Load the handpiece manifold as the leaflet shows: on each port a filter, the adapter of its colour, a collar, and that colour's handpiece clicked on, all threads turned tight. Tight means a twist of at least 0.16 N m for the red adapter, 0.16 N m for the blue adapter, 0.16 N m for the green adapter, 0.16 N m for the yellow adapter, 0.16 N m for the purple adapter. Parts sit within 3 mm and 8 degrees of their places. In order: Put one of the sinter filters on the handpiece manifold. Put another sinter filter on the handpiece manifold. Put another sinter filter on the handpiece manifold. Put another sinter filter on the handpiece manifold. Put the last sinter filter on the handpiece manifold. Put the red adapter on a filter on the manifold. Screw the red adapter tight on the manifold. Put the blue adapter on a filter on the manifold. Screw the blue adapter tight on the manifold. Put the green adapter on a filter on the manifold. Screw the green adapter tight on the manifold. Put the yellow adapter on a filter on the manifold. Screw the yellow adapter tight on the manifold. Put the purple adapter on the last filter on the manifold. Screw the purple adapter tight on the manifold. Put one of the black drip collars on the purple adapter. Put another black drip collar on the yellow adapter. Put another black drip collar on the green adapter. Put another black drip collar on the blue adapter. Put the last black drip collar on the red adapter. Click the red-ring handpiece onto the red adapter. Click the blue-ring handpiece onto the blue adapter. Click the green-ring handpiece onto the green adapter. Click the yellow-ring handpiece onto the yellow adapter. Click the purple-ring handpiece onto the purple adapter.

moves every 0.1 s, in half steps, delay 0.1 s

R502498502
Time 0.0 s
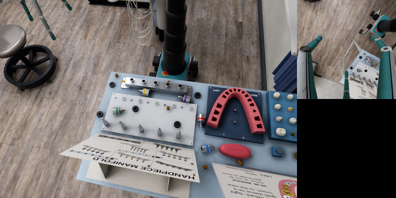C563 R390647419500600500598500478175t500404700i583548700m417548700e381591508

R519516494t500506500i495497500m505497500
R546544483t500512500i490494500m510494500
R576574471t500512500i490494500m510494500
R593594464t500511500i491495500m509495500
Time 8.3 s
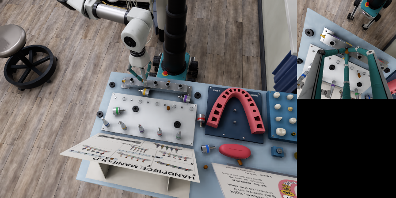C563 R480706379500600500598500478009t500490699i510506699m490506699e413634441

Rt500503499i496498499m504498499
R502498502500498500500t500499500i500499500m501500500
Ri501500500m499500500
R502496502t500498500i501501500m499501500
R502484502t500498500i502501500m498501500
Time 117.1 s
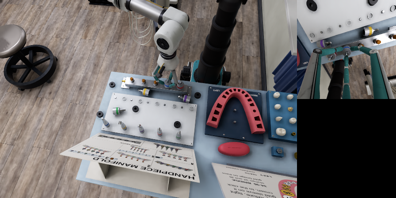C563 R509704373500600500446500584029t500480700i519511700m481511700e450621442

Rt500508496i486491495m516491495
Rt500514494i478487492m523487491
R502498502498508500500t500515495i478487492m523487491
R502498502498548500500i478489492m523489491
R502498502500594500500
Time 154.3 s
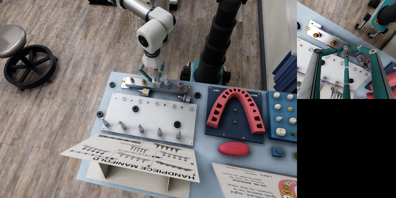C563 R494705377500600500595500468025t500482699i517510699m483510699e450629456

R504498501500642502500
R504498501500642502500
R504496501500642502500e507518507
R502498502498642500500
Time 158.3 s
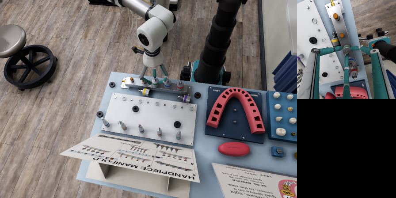C563 R494703376500600500580500560035t500475699i521512700m479512699e449625455

R504498499500370500500t500502500i497498500m502499500
R504504501500392500500t500504500i495497500m504497500
R504510501500420500500t500504500
R502510502500454500500t500504500i499500499m500500501
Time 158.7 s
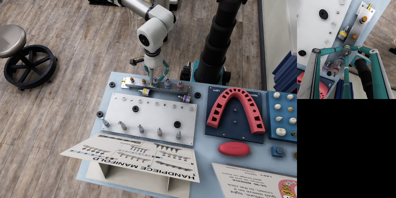C563 R495703376500600500518500598030t500478699i519511700m481510700e448623454

Rt500504500m500501500
Rt500504500
Rt500502499i496497499m506497498
Rt500507497i488492496m514492495
R502498502500508500500t500513495i480488493m521487492
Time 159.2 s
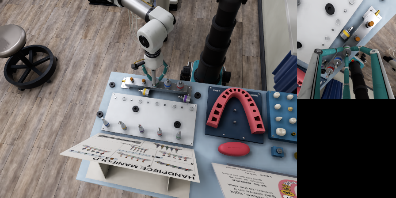C563 R495704376500600500504500600028t500482699i518511699m481511700e448623454

R502498502500548500500t500515495i479488492m522487492
R502498502500596500500e499500506
R500498502500630500500i479489492
R500496502500640500500
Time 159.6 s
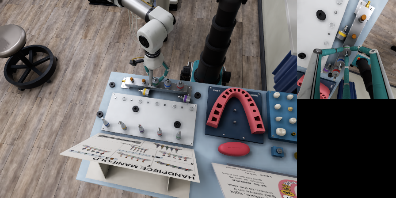C563 R495705376500600500539500592025t500482698i517509699m483510699e448623454

R500498502500642500500m520487492
R502498502500644500500
R502498502500644500500
R502498502500644500500
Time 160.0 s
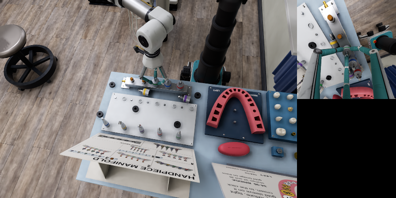C563 R494705376500600500595500530025t500483698i517510699m483510699e449625455

R502498502500644500500
R502498502500644502500i478490492
R502498502500644502500
R504498501500644500500
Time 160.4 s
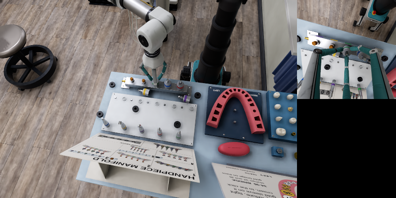C563 R494705377500600500584500445025t500482698i517510699m483510699e450629456

R504498501500644500500
R504498501500644500500
R504498501500644500500e506516509
R504498501498644500500
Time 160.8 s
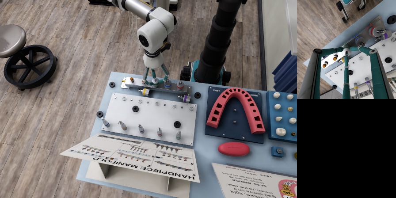C563 R495705377500600500511500401025t500482698i517510699m483510699e452633457

R504498501498644500500
R504498499500644500500
R504498499500646500500i478491492m520487492
R502498500500644500500
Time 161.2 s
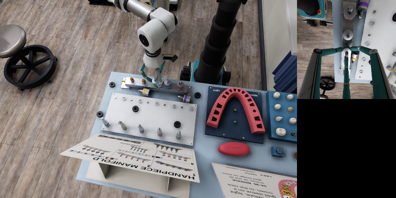C563 R495705377500600500439500421025t500482698i517510699m483510699e454637458

R502498500500644500500
R502498500500644500500
R502498500500644500500
R502498500500638500500t500511497i484492495m516491495
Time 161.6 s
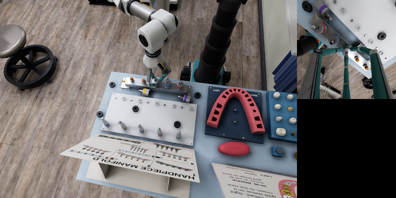C563 R495705376500600500400500508025t500482698i516510699m482509699e458644459

R502498502500604500500t500504499i495497499m506497499
R502496502500560502500t500499500i501500500m499500500
R502494502500512502500t500499500i501501500m499500500
R502490502500474502500t500498500i501501500m498500500e484480499
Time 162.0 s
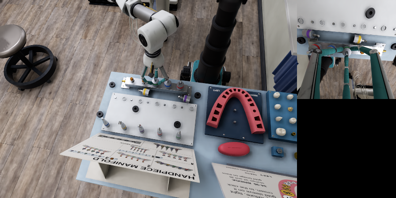C563 R495705376500600500420501560027t500481699i518510699m481510700e463651460

R502486502500428500500t500498500i501502500
R502486502500390500500
R503490504500366500500
R505494503500358500500t500499500i501500500m499501500
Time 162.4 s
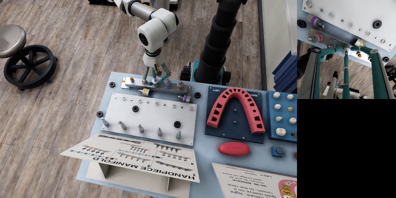C563 R495703376500600500402500519032t500479699i519512699m479510700e460647459

R503496504500356500500t500498501
R503498504500356500500
R501498504500356500500i501500500
R500496502500356500500t500499500m500501500
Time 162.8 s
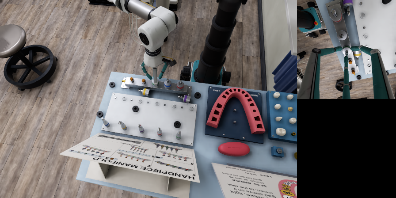C563 R495703377500600500416500446034t500477700i520512699m479511700e455640458

R500496502500356500500
R502498502500356500500
R500498502500356500500
R500500502500360500500t500503500i498498500m503498500
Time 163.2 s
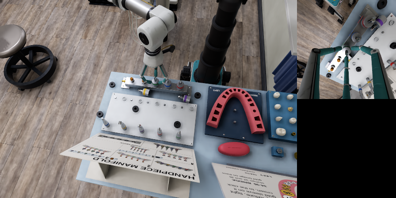C563 R495703377500600499489499401036t500476700i521512699m479512700e452634458

R500504500500384500500t500505500i496497500m505497500
R502512500500416502500t500505500m505497500
R502512502500454502500t500505500i496498500m505497500
Rt500503499i496497498m505498498
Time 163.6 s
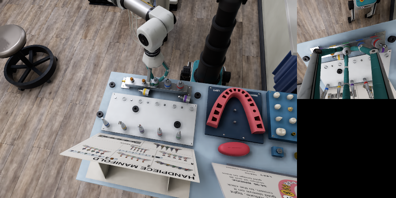C563 R494704377500600500561500421029t500480700i519511700m482510700e451631457

R502502502500494500500t500509497i487492495m513494495
Rt500515495i480487492m521490492
Rt500516494i478486491m523489491
R505498503500508500500t500519493i474483489m526488489
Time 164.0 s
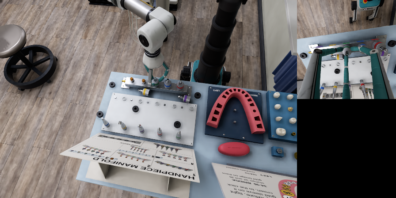C563 R494705377500600500566500424026t500482699i518511699m483508699e451631457

R505498503500548500500t500525490i467478484m533484485
R505498503500592500500i466477483m534483484
R507498503500624500500
R507498503500634500500t500525491
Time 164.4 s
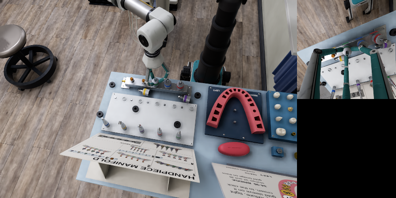C563 R494705377500600500546500411025t500483698i518512699m484508699e451632457

R506498501500638500500i466477484m534484485e508518509
R506498501500634500500
R506498501500608500500
R508498498498578500500
